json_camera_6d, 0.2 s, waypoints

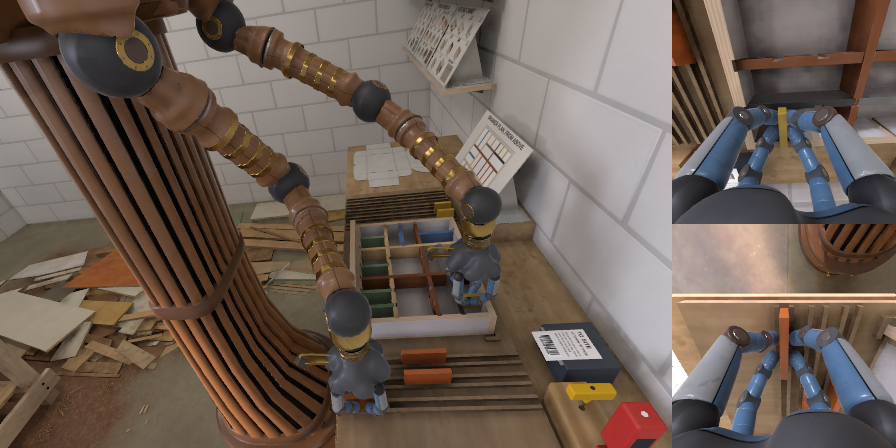R 58 383 735, 13 81 56, 73 -47 50, 25, tips 0 -22 179, 22 0 179, 0 23 179, -23 0 179. L 351 189 885, 13 81 57, -63 -38 68, 13, tips 0 15 178, 18 -3 179, 2 -17 178, -16 1 177. Base. Camera 793, -13 -82 -56
{"right": {"position": [0.058, 0.383, 0.735], "rotation": [-0.669, -0.345, 0.658, 0.731, -0.466, 0.499], "gripper": 0.025, "thumb": [0.000, -0.022, 0.179], "index": [0.022, 0.000, 0.179], "middle": [0.000, 0.023, 0.179], "ring": [-0.023, 0.000, 0.179]}, "left": {"position": [0.351, 0.189, 0.885], "rotation": [-0.767, 0.445, -0.463, -0.630, -0.379, 0.678], "gripper": 0.013, "thumb": [0.000, 0.015, 0.178], "index": [0.018, -0.003, 0.179], "middle": [0.002, -0.017, 0.178], "ring": [-0.016, 0.001, 0.177]}, "base": [0.000, 0.000, 0.000]}

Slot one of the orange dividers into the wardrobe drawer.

{"right": {"position": [0.058, 0.385, 0.736], "rotation": [-0.668, -0.345, 0.659, 0.731, -0.467, 0.498], "gripper": 0.016, "thumb": [0.000, -0.017, 0.179], "index": [0.016, 0.000, 0.179], "middle": [0.000, 0.018, 0.179], "ring": [-0.018, 0.000, 0.179]}, "left": {"position": [0.352, 0.195, 0.890], "rotation": [-0.765, 0.448, -0.463, -0.631, -0.378, 0.678], "gripper": 0.000, "thumb": [0.001, 0.010, 0.175], "index": [0.010, 0.001, 0.175], "middle": [-0.002, -0.010, 0.175], "ring": [-0.011, -0.003, 0.175]}, "base": [0.000, 0.000, 0.000]}
